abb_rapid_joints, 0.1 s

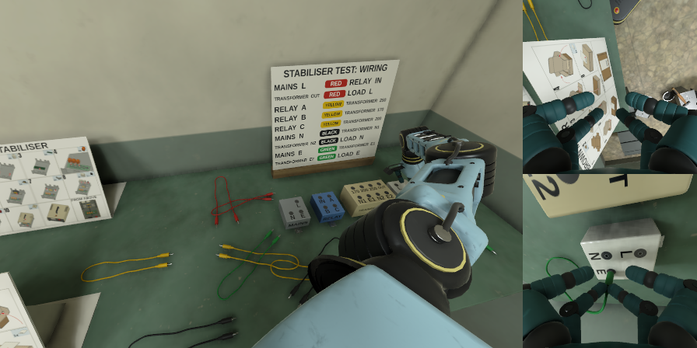R joints 104 103 -134 41 87 -68 -13, 57 -819 80, -34 -19 -92, 71 -70 -12, 33, tips 19 -24 109, 19 24 109, -19 4 126, -19 -12 130. L joints 132 62 -118 98 110 -98 -16, 460 335 330, 0 0 -100, -67 74 0, 32, tips 19 24 109, 19 -24 109, -19 -17 131, -19 16 131. Torso joints 774. Base. Head -46 44. Camera 110 -56 629, 50 -52 -69, -72 -70 0
T_ROB_R: MoveAbsJ [104.2,102.8,-134.2,40.6,87.2,-68.3,-12.8], vmax, fine, tool0;
T_ROB_R: g_MoveTo 32.5;
T_ROB_R: Set_thumb [18.6,-24.3,108.9];
T_ROB_R: Set_index [18.6,24.4,109.3];
T_ROB_R: Set_middle [-18.6,4.3,126.5];
T_ROB_R: Set_ring [-18.6,-11.8,130.2];
T_ROB_L: MoveAbsJ [132.2,62.4,-118.2,97.6,109.6,-97.7,-15.9], vmax, fine, tool0;
T_ROB_L: g_MoveTo 31.7;
T_ROB_L: Set_thumb [18.6,23.8,109.4];
T_ROB_L: Set_index [18.6,-24.1,109.1];
T_ROB_L: Set_middle [-18.6,-16.5,130.7];
T_ROB_L: Set_ring [-18.6,16.3,130.6];
Set_torso [773.7];
Set_base [0.0,0.0,0.0];
Set_head [-45.8,43.5];

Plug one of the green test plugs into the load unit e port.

T_ROB_R: MoveAbsJ [109.0,100.7,-144.8,37.0,93.7,-65.6,-14.7], vmax, fine, tool0;
T_ROB_R: Set_index [18.6,24.5,109.4];
T_ROB_R: Set_middle [-18.6,-6.6,121.1];
T_ROB_R: Set_ring [-18.6,1.8,124.7];
T_ROB_L: MoveAbsJ [132.3,62.0,-118.0,97.7,109.8,-97.9,-15.4], vmax, fine, tool0;
T_ROB_L: g_MoveTo 31.9;
T_ROB_L: Set_thumb [18.6,24.0,109.5];
T_ROB_L: Set_index [18.6,-24.4,109.3];
T_ROB_L: Set_ring [-18.6,16.2,130.6];
Set_torso [772.8];
Set_base [0.1,0.1,0.0];
Set_head [-45.6,43.5];
